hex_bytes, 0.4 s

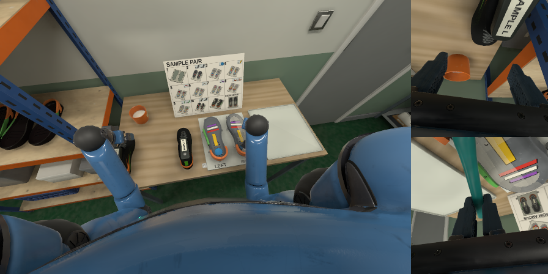R 232 593 403, 25 80 54, -94 6 34, 15. L -382 558 314, -21 85 48, -97 -13 -20, 94. Base. Head -10 60. Camera 702, 0 87 50, 100 0 0

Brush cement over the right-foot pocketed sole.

7FE8528017917E6747FF1800800800800800800000800800800800800
